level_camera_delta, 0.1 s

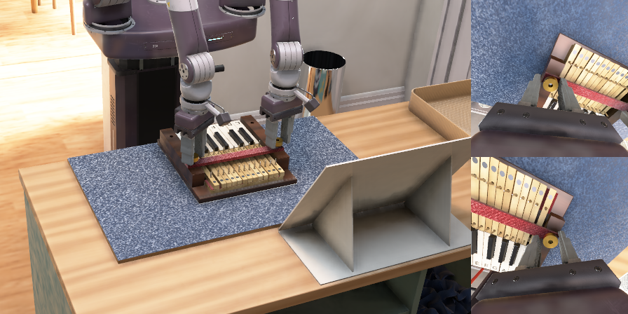R -38 969 1562, 0 100 0, -51 0 -86, 36. L 166 969 1654, 0 100 -1, -80 0 -60, 36. Base. Camera 1919, 3 53 85, 100 -6 0

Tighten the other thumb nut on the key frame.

R500500500500471500500 L500500499500471500500 B500500500
